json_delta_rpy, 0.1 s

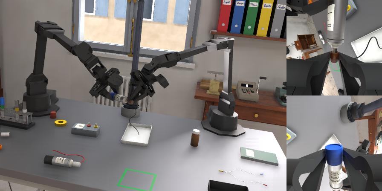R 236 -63 161, -42 44 -79, -61 51 61, 26. L 303 13 174, 59 -43 -69, -49 49 -72, 15. Camera 1418 67 527, -96 -1 -28, -3 100 9

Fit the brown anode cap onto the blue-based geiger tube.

{"right": {"grip": 0.24}, "left": {"grip": 0.08}}
